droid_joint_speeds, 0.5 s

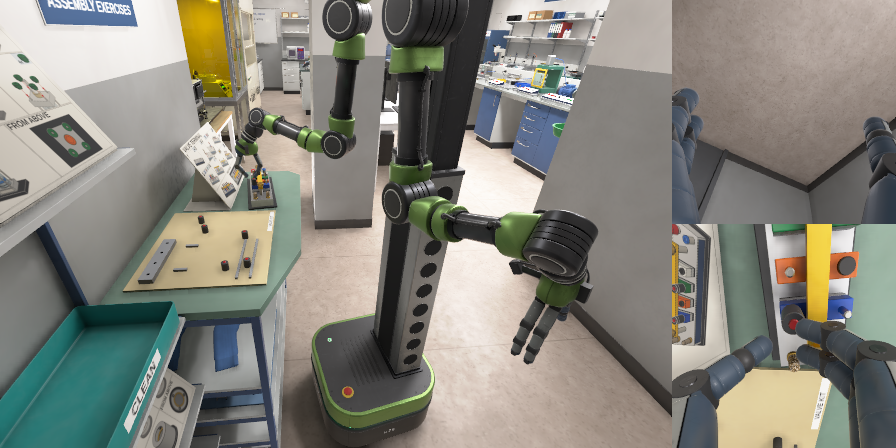R joints 44 -3 106 25 -74 137, 407 -477 125, -3 -1 -100, -100 4 3, 18, tips 0 -18 144, 12 18 146, -12 17 146. L joints 100 0 110 -44 -108 -94, -60 576 169, -4 6 -100, -95 -33 2, 126, tips 0 75 145, 12 -74 147, -12 -74 147. Torso joints 793. Base. Camera 447 871 649, -26 -82 -51, -96 29 2

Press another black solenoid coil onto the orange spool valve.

[-0.54, 0.19, -0.18, -0.15, 0.14, 0.32, 0.83, 0.000, -0.002, 0.000, 0.000, 0.003, 0.000, 0.000, 0.000, 0.000, 0.00, 0.00, 0.00, 0.00, 0.00, 0.00, 0.00, 0.000, 0.000, 0.000, 0.000, 0.000, 0.000, 0.000, 0.000, 0.000, 0.000, 0.000, 0.000, 0.000]
